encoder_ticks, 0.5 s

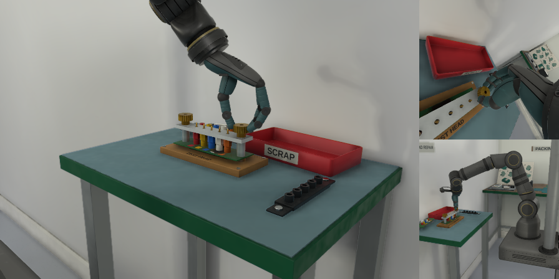R joints 2 14 21 100 -45 69 100, 492 18 74, 0 0 -100, 43 -90 0, 20, tips 13 22 104, 20 54 105, 5 55 105. Torso joints 386. Base. Camera 39 -319 206, 72 64 -27, 67 -74 0
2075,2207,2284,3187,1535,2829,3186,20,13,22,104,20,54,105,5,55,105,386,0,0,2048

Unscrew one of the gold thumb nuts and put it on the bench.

2210,2043,2247,3375,1902,2368,2272,4,13,34,102,19,49,104,5,49,103,386,0,0,2048
